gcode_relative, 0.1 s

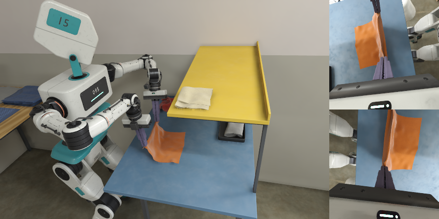R 393 -31 97, 9 8 -99, 99 10 10, 2. L 369 182 97, 13 -38 -92, -99 -11 -10, 2. Base. Camera 887 -815 841, -36 77 -52, 92 37 -9

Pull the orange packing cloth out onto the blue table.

T1 G91 G1 X-5.9 Y-0.8 Z-7.1 A-0.3 B1.0 C-0.1 S0.0
T2 G91 G1 X-5.4 Y-1.9 Z-7.7 A0.4 B1.0 C0.1 S0.0
